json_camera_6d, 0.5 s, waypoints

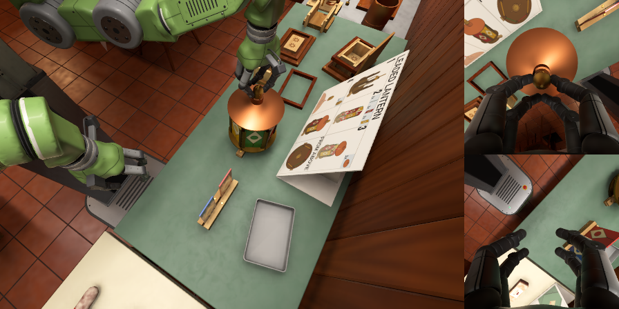R -245 47 523, 7 31 95, 96 -27 1, 47, tips 18 -32 147, 18 31 147, -18 31 147, -18 -31 147. L 60 -181 586, 1 42 91, -90 40 -18, 22, tips 18 19 146, 18 -19 146, -18 -6 146, -18 6 146. Base. Camera 703, -1 -42 -91
{"right": {"position": [-0.245, 0.047, 0.523], "rotation": [-0.262, -0.911, 0.319, 0.962, -0.272, 0.014], "gripper": 0.047, "thumb": [0.018, -0.032, 0.147], "index": [0.018, 0.031, 0.147], "middle": [-0.018, 0.031, 0.147], "ring": [-0.018, -0.031, 0.147]}, "left": {"position": [0.060, -0.181, 0.586], "rotation": [0.439, 0.813, -0.382, -0.898, 0.402, -0.177], "gripper": 0.022, "thumb": [0.018, 0.019, 0.146], "index": [0.018, -0.019, 0.146], "middle": [-0.018, -0.006, 0.146], "ring": [-0.018, 0.006, 0.146]}, "base": [0.000, 0.000, 0.000]}

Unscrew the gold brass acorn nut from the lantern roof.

{"right": {"position": [-0.245, 0.047, 0.523], "rotation": [-0.262, -0.911, 0.319, 0.962, -0.273, 0.013], "gripper": 0.047, "thumb": [0.018, -0.032, 0.147], "index": [0.018, 0.031, 0.147], "middle": [-0.018, 0.031, 0.147], "ring": [-0.018, -0.031, 0.147]}, "left": {"position": [0.070, -0.182, 0.586], "rotation": [-0.211, 0.887, -0.410, -0.977, -0.191, 0.090], "gripper": 0.038, "thumb": [0.018, 0.026, 0.146], "index": [0.018, -0.029, 0.146], "middle": [-0.018, -0.023, 0.146], "ring": [-0.018, 0.023, 0.146]}, "base": [0.000, 0.000, 0.000]}
